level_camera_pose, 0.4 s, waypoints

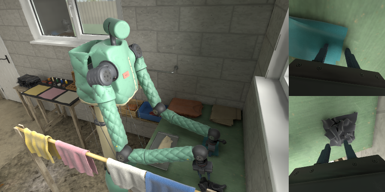R 320 1037 670, 23 97 -9, 90 -24 -37, 40. L 461 1160 957, 2 100 5, -38 6 -92, 50. Base. Camera 1974, -3 53 85, 100 6 0
R580759418523597491590476463040 L615790489502600505462506408050 B500500500

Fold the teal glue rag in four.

L616790492503600506462506408037
